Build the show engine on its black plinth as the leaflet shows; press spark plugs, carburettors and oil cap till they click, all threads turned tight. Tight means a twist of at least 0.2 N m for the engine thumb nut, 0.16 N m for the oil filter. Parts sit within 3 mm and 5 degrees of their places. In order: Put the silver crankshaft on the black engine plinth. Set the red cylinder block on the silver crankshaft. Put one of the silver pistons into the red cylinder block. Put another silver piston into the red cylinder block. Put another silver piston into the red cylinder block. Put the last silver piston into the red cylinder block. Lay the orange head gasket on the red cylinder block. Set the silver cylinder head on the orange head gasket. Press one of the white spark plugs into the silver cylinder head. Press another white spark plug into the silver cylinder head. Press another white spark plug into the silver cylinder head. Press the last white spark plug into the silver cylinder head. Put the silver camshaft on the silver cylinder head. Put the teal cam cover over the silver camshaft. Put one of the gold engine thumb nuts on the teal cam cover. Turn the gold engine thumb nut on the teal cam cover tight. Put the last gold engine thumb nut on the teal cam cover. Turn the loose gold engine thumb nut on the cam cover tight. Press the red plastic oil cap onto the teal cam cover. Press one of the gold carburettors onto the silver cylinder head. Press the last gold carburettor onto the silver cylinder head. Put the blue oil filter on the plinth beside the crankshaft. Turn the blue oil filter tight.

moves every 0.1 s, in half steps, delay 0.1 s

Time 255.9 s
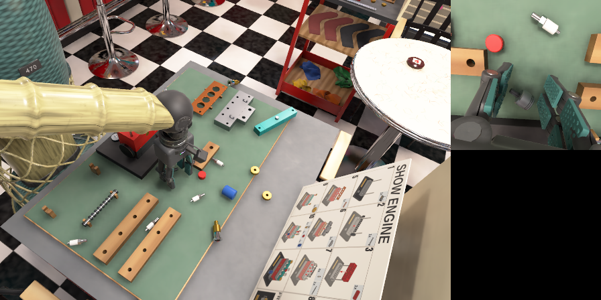C553 R485668358501600500434501425048e393553299

R490468502495454467500
R488480503495436457500
R486490504494430450500
R487490505493430448500
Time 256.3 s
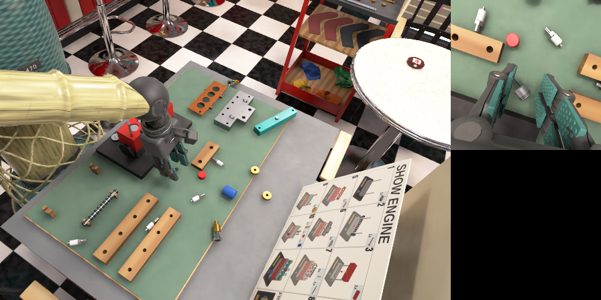C553 R483662359527596501468510406037e380551292

R486490508493428448500e416540434
R485490506494428450500
R484492504496434454500
R487494505496444458500
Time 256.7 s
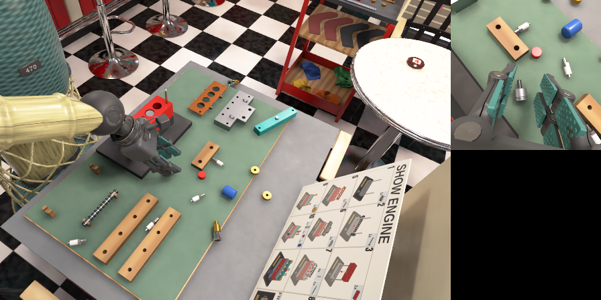C553 R480660360556581519523507403037e363560279

R493506505497462473500
R496516502500480485500
R500514500
hold
